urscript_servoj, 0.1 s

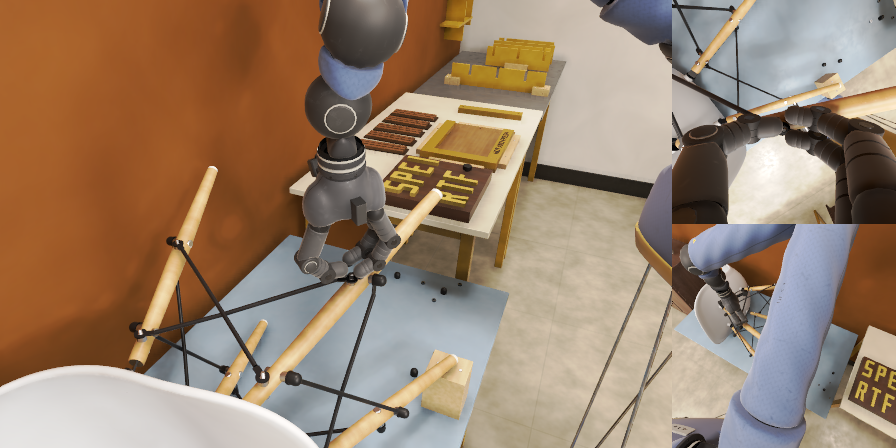R joints 120 22 -121 118 -69 19 -23, 631 -93 434, -6 -13 -99, -92 -38 11, 2, tips 0 -13 159, 15 10 160, -15 12 161. Torso joints 748. Base. Camera 686 528 889, -5 -86 -51, -100 6 0
servoj([2.0864, 0.3888, -2.1163, 2.0644, -1.1992, 0.3307, -0.3937])
rq_move(252)
set_thumb([0.000, -0.013, 0.159])
set_index([0.015, 0.010, 0.160])
set_middle([-0.015, 0.012, 0.161])
set_torso([0.748])
set_base([0.000, 0.000, 0.0000])

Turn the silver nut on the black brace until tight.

servoj([2.0751, 0.3986, -2.1061, 2.0584, -1.2061, 0.3398, -0.2932])
rq_move(255)
set_thumb([0.000, -0.012, 0.157])
set_index([0.015, 0.009, 0.159])
set_middle([-0.015, 0.010, 0.159])
